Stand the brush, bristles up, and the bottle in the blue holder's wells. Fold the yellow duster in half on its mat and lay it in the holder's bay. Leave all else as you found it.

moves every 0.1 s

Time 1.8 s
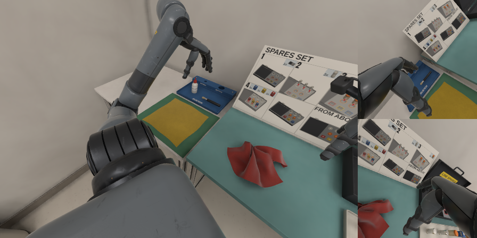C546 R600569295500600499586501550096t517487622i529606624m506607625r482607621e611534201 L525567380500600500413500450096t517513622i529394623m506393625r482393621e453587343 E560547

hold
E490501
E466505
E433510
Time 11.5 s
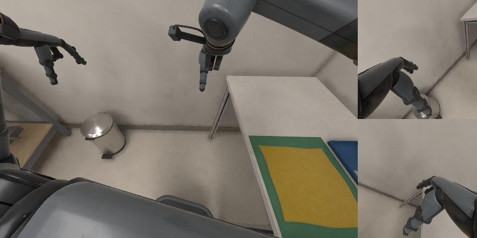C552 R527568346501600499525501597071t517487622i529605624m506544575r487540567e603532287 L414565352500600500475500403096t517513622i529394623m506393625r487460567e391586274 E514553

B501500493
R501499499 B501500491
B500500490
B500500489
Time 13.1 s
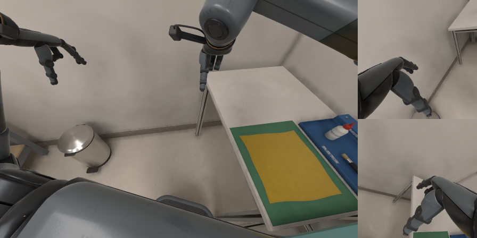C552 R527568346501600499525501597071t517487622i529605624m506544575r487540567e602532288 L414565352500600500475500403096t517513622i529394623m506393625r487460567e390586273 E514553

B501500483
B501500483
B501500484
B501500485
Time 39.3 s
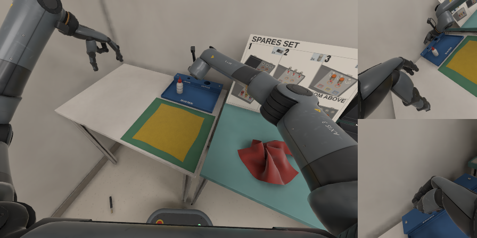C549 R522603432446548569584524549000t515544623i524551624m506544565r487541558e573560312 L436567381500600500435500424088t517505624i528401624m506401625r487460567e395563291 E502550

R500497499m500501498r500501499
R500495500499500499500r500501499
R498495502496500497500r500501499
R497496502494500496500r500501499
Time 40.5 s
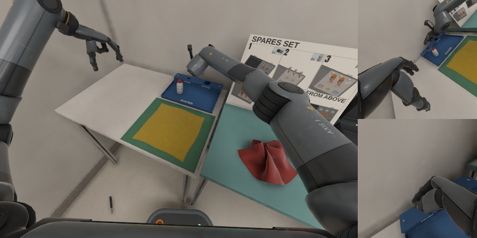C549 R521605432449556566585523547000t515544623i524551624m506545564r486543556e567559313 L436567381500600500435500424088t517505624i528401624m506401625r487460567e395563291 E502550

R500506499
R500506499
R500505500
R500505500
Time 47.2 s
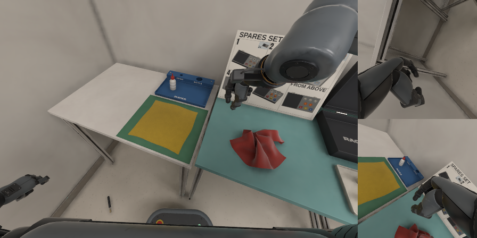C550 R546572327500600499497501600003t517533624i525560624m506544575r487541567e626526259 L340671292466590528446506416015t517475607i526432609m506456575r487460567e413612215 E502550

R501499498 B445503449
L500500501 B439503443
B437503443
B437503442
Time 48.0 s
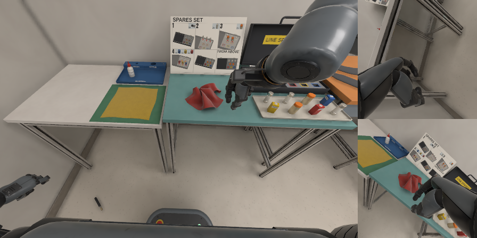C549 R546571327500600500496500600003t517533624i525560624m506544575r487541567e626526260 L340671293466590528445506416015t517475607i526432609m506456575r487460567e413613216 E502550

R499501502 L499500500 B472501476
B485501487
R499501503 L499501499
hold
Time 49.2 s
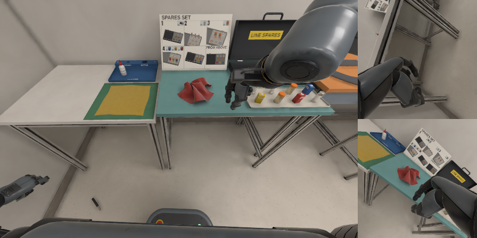C549 R546572327500600499496501600003t517533624i525560624m506544575r487541567e626526260 L340671292466590528445506416015t517475607i526432609m506456575r487460567e413612215 E502550

R500501500 B500500500
R500503500 L500503500
R500506500e500506500 L500506500e500506500
R500509500e500511500 L500509500e500511499
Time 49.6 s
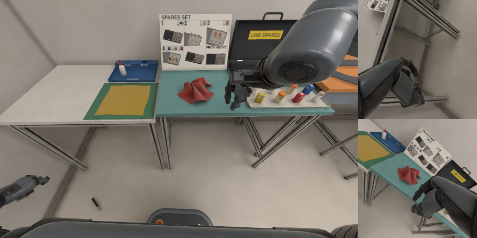C549 R546572327500600499496501600003t517533624i525560624m506544575r487541567e626526260 L340671292466590528446506416015t517475607i526432609m506456575r487460567e413612215 E502550

R500512500e500514500 L500512500e500514499
R500514500e500515500 L500515500e500516500
R500518500e500518500 L500518500e500518500
R500521500e500520500 L500521500e500520500
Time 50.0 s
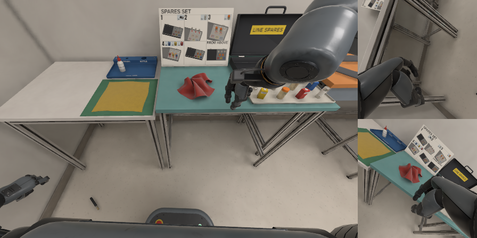C549 R546572327500600499497501600003t517533624i525560624m506544575r487541567e626526260 L340671292466590528445506416015t517475607i526432609m506456575r487460567e413612215 E502550

R500523500e500521500 L500523500e500521501
R500526500e500522500 L500525500e500521502
R500523500e500521500 L500523500e500521501
R500521500e500521500 L500521500e500521500
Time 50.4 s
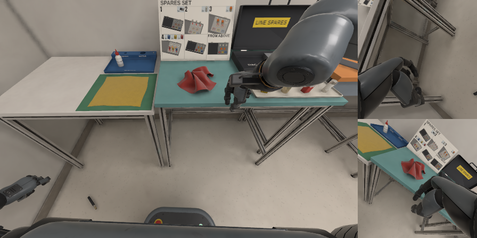C549 R546573327500600499496501600003t517533624i525560624m506544575r487541567e626526260 L340673292466590528445506416015t517475607i526432609m506456575r487460567e413613216 E502550

R500520500e500521500 L500521500e500521500
R500521500e500521500 L500521500e500521500
R500520500e500521500 L500520500e500521500
R500521500e500521500 L500520500e500521500
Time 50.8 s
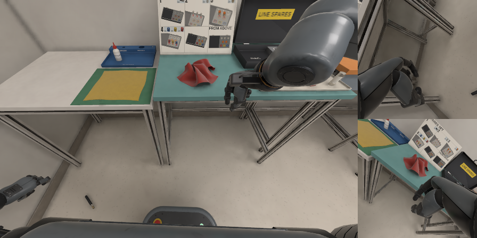C549 R546573327500600499496501600003t517533624i525560624m506544575r487541567e626526260 L340673292466590528445506416015t517475607i526432609m506456575r487460567e413613216 E502550

R500521500e500521500 L500521500e500521500
R500520500e500521500 L500520500e500521500
R500520500e500521500 L500521500e500521500
R500520500e500521500 L500520500e500520500
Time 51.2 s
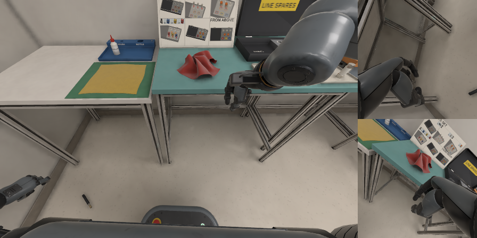C549 R546573327500600499496501600003t517533624i525560624m506544575r487541567e626526260 L340673292466590528445506416015t517475607i526432609m506456575r487460567e413613216 E502550

R500521500e500521500 L500521500e500520500
R501521500e500520500 L500520500e500520500
R500520500e500520499 L500519500e500520500
R500519500e500520500 L500519500e500520500
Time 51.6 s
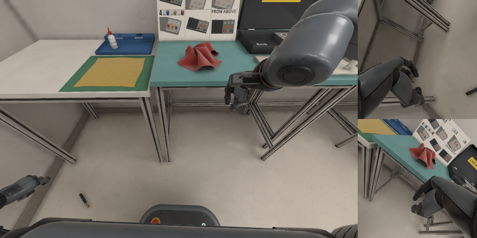C549 R546573327500600499496501600003t517533624i525560624m506544575r487541567e626526260 L340672292466590528445506416015t517475607i526432609m506456575r487460567e413613216 E502550

R500519500e500520500 L500519500e500520500
R500520500e500520500 L500521500e500520500
R500520500e500520500 L500521500e500520500
R500520500e500520500 L500520500e500520500
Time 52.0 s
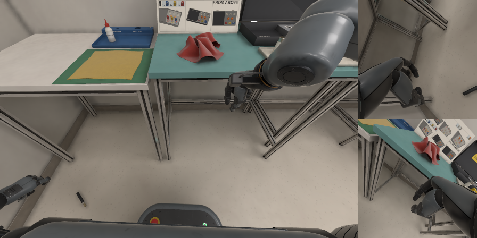C549 R546573327500600499496501600003t517533624i525560624m506544575r487541567e626526260 L340673292466590528445506416015t517475607i526432609m506456575r487460567e413613216 E502550

R500519500e500520500 L500518500e500520500
R500520500e500520500 L501520500e500520500
R500520500e500520500 L501521500e500520500
R500519500e500520500 L500519500e500520500
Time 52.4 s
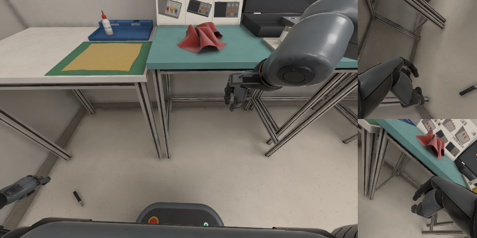C549 R546573327500600499496501600003t517533624i525560624m506544575r487541567e626526260 L340673292466590528445506416015t517475607i526432609m506456575r487460567e413613216 E502550

R500520500e500520500 L500519500e500520500
R500520499e500520499 L500519500e500520500
R500519499e500520499 L500520500e500520500
R500519500e500520500 L500520500e500520500
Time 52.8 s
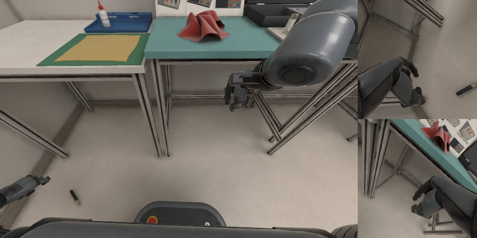C549 R546573327500600499496501600003t517533624i525560624m506544575r487541567e626526260 L340672292466590528445506416015t517475607i526432609m506456575r487460567e413613216 E502550

R500520501e500520500 L500520500e500520500
R500521500e500520500 L500520500e500520500
R500520500e500520500 L500519500e500520500
R500520500e500520500 L500520500e500520500
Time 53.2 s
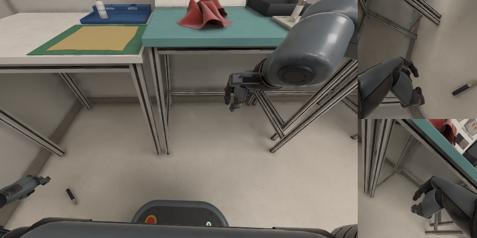C549 R546573327500600499496501600003t517533624i525560624m506544575r487541567e626526260 L340672292466590528445506416015t517475607i526432609m506456575r487460567e413613216 E502550

R500520500e500520500 L500520500e500520500
R500520500e500520500 L500520500e500520500
R500520500e500520500 L500520500e500520500
R500520500e500520500 L500520500e500520500
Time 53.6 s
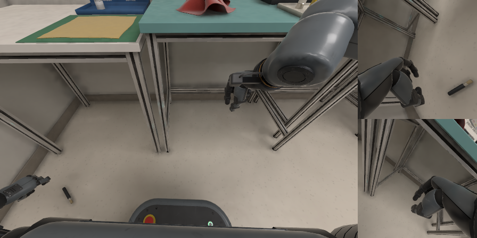C549 R546573327500600499496501600003t517533624i525560624m506544575r487541567e626526260 L340672292466590528445506416015t517475607i526432609m506456575r487460567e413613216 E502550

R500518500e500520499 L500518500e500520499
R500515500e500520499 L500515500e500520498
R501512500e500517500 L500512500e500517498
R501509500e500511500 L500509500e500511499
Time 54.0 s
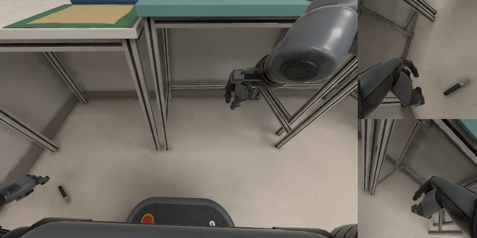C549 R546571327500600499496501600003t517533624i525560624m506544575r487541567e626526260 L340671292466590528445506416015t517475607i526432609m506456575r487460567e413612215 E502550

R500507500e500506500 L500506499e500506500
L500504500
L500502500
hold
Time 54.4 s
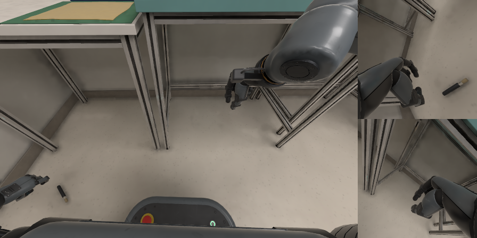C549 R546571327500600499496501600003t517533624i525560624m506544575r487541567e626526260 L340671292466590528445506416015t517475607i526432609m506456575r487460567e413612215 E502550

hold
R500502500 L500502500
R500507500e500508500 L500507500e500507500
R500516500e500516500 L500515500e500516500
R500523500e500521500 L500522500e500521500
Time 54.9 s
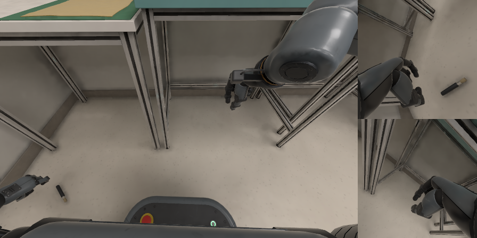C549 R546572327500600499496501600003t517533624i525560624m506544575r487541567e626526260 L340671292466590528445506416015t517475607i526432609m506456575r487460567e413612215 E502550

R500525500e500522500 L500525500e500522501
R500524500e500522500 L500524500e500521501
R500521500e500521500 L500522500e500521501
R500518500e500520499 L500518500e500520500
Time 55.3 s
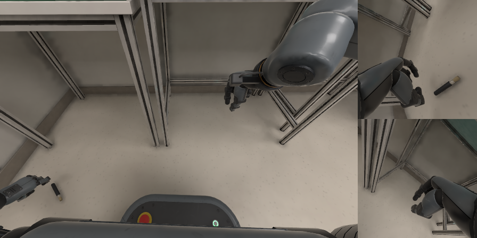C549 R546573327500600499496501600003t517533624i525560624m506544575r487541567e626526260 L340672292466590528445506416015t517475607i526432609m506456575r487460567e413613216 E502550

R500513500e500518499 L500513500e500518498
hold
hold
hold
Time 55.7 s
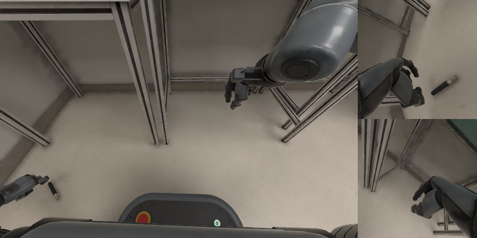C549 R546571327500600499496501600003t517533624i525560624m506544575r487541567e626526260 L340670292466590528445506416015t517475607i526432609m506456575r487460567e413612215 E502550

hold
hold
L501504500
L501510500500499500500
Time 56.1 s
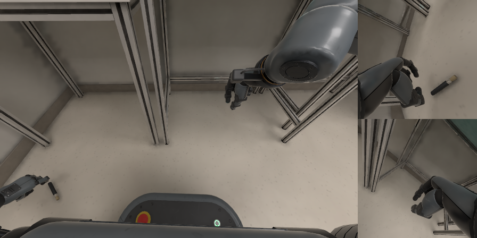C549 R546572327500600499496501600003t517533624i525560624m506544575r487541567e626526260 L340671292466590528445506416015t517475607i526432609m506456575r487460567e413612215 E502550

L501517500501498499500
L501522499501498499500
L501526499501498499500
L501528499501498500500
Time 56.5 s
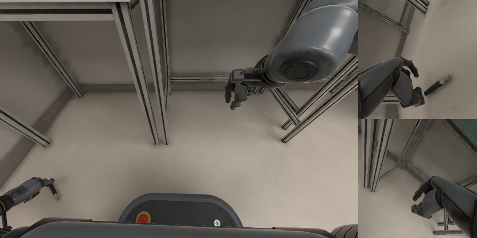C549 R546572327500600499496501600003t517533624i525560624m506544575r487541567e626526260 L340681291467590528448508415015t517475607i526432609m506456575r487460567e414614218 E502550

L501527500501498500500
L501524499501498499500
L501517500
L500511499500499500500
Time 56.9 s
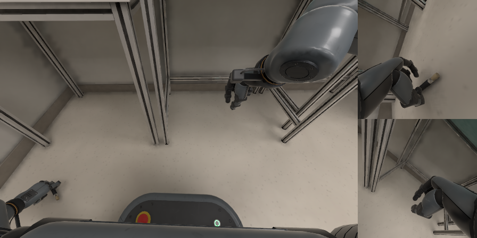C549 R546572327500600499496501600003t517533624i525560624m506544575r487541567e626526260 L341691291467590529450509414015t517475607i526432609m506456575r487460567e414615223 E502550

L500505500
hold
hold
hold
L500501499
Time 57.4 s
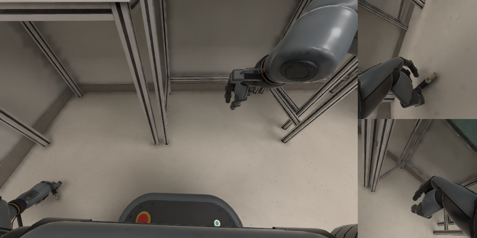C549 R546572327500600499496501600003t517533624i525560624m506544575r487541567e626526260 L340692291467590528451509413015t517475607i526432609m506456575r487460567e414616223 E502550

L500504499
L499505500500499500500
L499505500
L500505500
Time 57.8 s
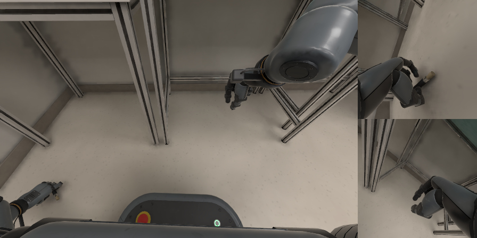C549 R546572327500600499496501600003t517533624i525560624m506544575r487541567e626526260 L340695291466590528452509413015t517475607i526432609m506456575r487460567e414616224 E502550

L500505500
L500505500
L500505500
L501505500
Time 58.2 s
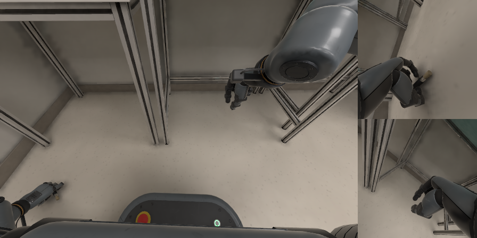C549 R546572327500600499496501600003t517533624i525560624m506544575r487541567e626526260 L340697291466590528452509413015t517475607i526432609m506456575r487460567e413616226 E502550

L501505500
L500505500
L500505500
L500500500
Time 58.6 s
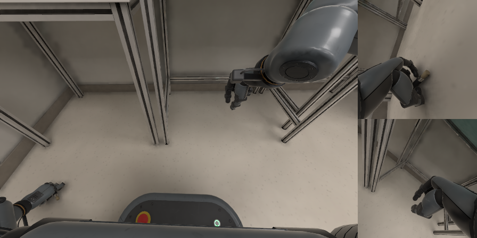C549 R546572327500600499496501600003t517533624i525560624m506544575r487541567e626526260 L340698291466590528452509413015t517475607i526432609m506456575r487460567e413616227 E502550

Lt500501501
hold
Li500501500
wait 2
Lt500499500i500501500
L500501500499500501500t500495500i500505500
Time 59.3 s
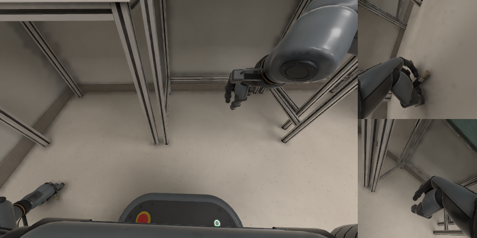C549 R546572327500600499496501600003t517533624i525560624m506544575r487541567e626526260 L340698291466590528452509413014t517475607i526433609m506456575r487460567e413616227 E502550

L500501500497500503500
L500501500497500502500i500505500
Lt500498500i500505500
hold
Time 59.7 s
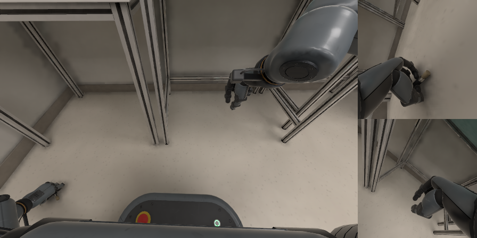C549 R546572327500600499496501600003t517533624i525560624m506544575r487541567e626526260 L340698291464590525451505413007t518470608i525438609m506456575r487460567e414616226 E502550

Lt500498500i500505500
Lt500498500i500504500
Lt500502500i500500501
L500502499t500500499i500501499m500500499r500500499
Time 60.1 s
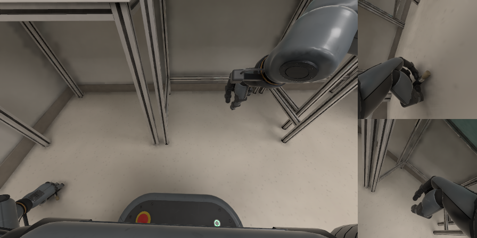C549 R546572327500600499496501600003t517533624i525560624m506544575r487541567e626526260 L340698291464590525451505413006t517470608i525440609m506456575r487460567e414616226 E502550

Lt500498498i500503498m500500497r500500497
hold
L500501499t500497499m500500497r500500497
Li500504500m500500497r500500497
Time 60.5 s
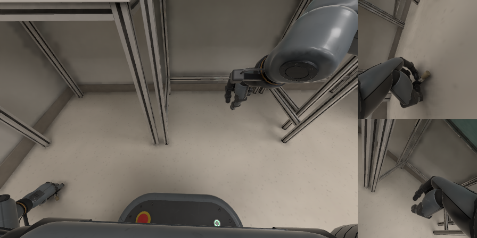C549 R546572327500600499496501600003t517533624i525560624m506544575r487541567e626526260 L340698291464590525451505413004t517469607i525441608m506456571r487460563e414616226 E502550

Lm500500497r500500497
Li500504499m500500497r500500497
Lt501497499m500500497
Lm500500497r500499498
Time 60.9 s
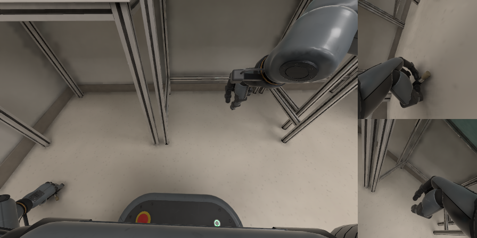C549 R546572327500600499496501600003t517533624i525560624m506544575r487541567e626526260 L340698291464590525451505413004t517469607i525442608m506456567r487459559e414616226 E502550

Lm500500497
Lr500499499
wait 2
L500502499501500499500
L500502499503500498500
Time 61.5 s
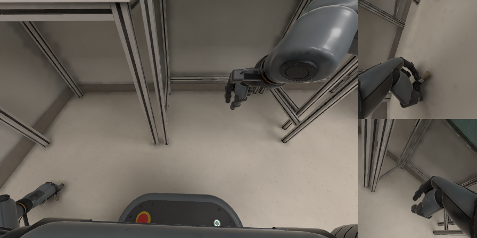C549 R546572327500600499496501600003t517533624i525560624m506544575r487541567e626526260 L340698291465590526452506413004t517469607i525442608m506456565r487458558e414616226 E502550

L500502499504500497500
L499502499504500496500
L500502499504501496500
L500502499503501497500
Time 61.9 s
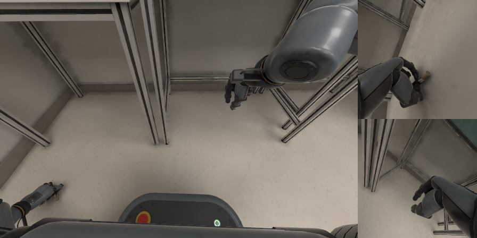C549 R546572327500600499496501600003t517533624i525560624m506544575r487541567e626526260 L340698291470590531452514413004t517469607i525442608m506456565r487458558e411615228 E502550

L500502500
hold
hold
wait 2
L500500500
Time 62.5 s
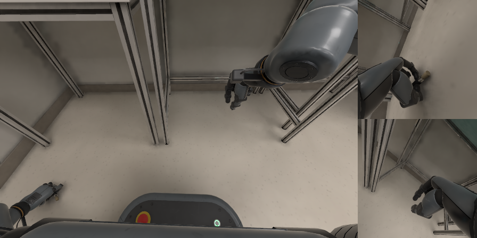C549 R546572327500600499496501600003t517533624i525560624m506544575r487541567e626526260 L340698291471590532452515414003t517468606i525442608m506456565r487458558e411615229 E502550

L500498500
L500495500
L500493500t501498500m500500501
L500492500t501499500i500503499m500500502r500500501
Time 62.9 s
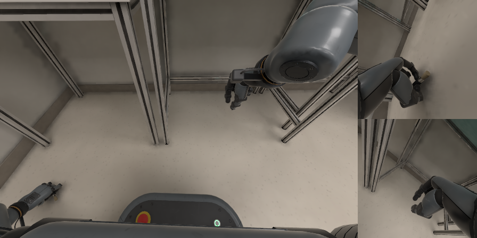C549 R546572327500600499496501600003t517533624i525560624m506544575r487541567e626526260 L340696291471590532452515414004t517469607i525442608m506456565r487458558e411615227 E502550

L500492500m500500503r500500502
L500494500
L500496500i500502499
hold
